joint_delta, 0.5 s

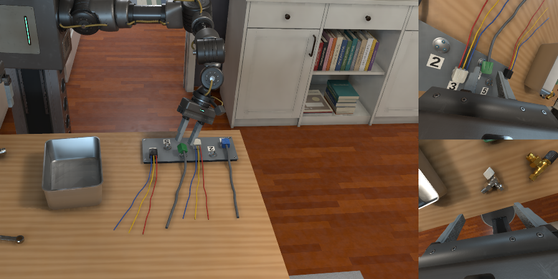R joints 142 -12 -130 98 -31 44 -155, 455 38 182, 0 0 -100, 0 -100 0, 110. L joints -12 97 5 89 -59 27 120, 451 601 64, 37 -36 -86, 28 -84 47, 37. Torso joints 610. Camera 1601 541 913, -80 9 -59, 6 100 8

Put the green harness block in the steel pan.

L426516519508568500527500
